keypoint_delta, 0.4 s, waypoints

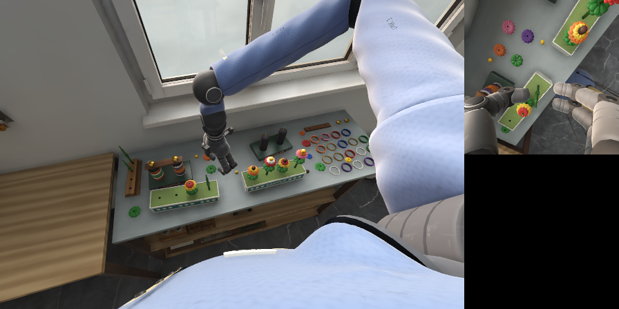R -59 673 422, -1 100 0, 70 1 -71, 38, tips 0 -31 159, 15 29 160, -15 30 161. Base. Head -15 55. Camera 1653, 0 82 57, 100 0 0

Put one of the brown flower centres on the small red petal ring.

R642499553496501499509501500t500500500i500500500m500500500 B500500500 E501500
